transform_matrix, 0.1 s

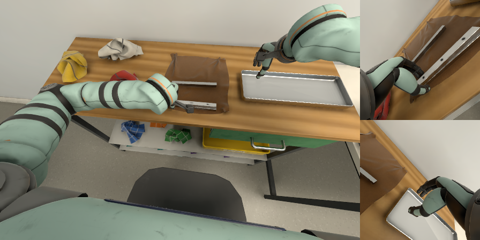R 524 -188 965, 0 0 -100, 100 1 0, 39, tips 12 13 105, 18 65 105, 4 65 105. L 424 80 874, 0 0 -100, -100 -1 0, 30, tips 13 -18 104, 18 -61 105, 3 -62 105. Base. Head 8 55. Camera 146 9 1312, 43 8 -90, 14 -99 -2
right matrix: -0.013 1.000 0.000 0.524 1.000 0.013 -0.001 -0.188 -0.001 0.000 -1.000 0.965; gripper: 0.039; thumb: 0.012 0.013 0.105; index: 0.018 0.065 0.105; middle: 0.004 0.065 0.105
left matrix: 0.014 -1.000 0.000 0.424 -1.000 -0.014 -0.004 0.080 0.004 0.000 -1.000 0.874; gripper: 0.030; thumb: 0.013 -0.018 0.104; index: 0.018 -0.061 0.105; middle: 0.003 -0.062 0.105
base: 0.000 0.000 0.000
head: 0.138 0.960

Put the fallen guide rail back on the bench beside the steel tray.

right gripper: 0.040; thumb: 0.013 0.013 0.105; index: 0.018 0.066 0.105
left gripper: 0.026; thumb: 0.013 -0.020 0.104; index: 0.018 -0.059 0.105; middle: 0.003 -0.060 0.105
head: 0.141 0.960
